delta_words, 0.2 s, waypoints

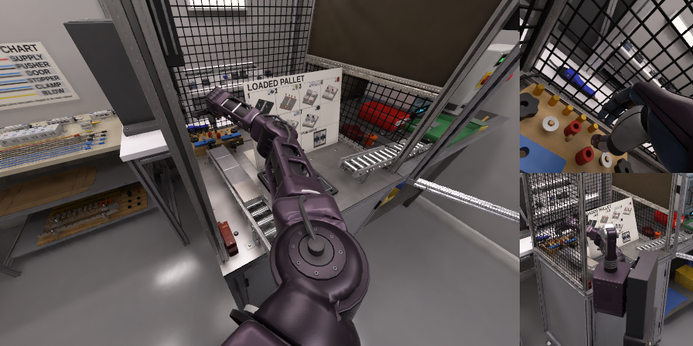R -198 359 685, -9 97 21, -37 -22 90, 20, tips 12 23 105, 20 56 105, 6 56 105, -9 34 55, -18 33 50. Base. Head -60 43. Camera 450, 0 68 73, 100 0 0

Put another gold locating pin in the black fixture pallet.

R right 4 down 8 away 21 tipaway 2 cw 4 tipleft 1 open 1t500500500i500500500m500500500r500500500l500500500 B500500500
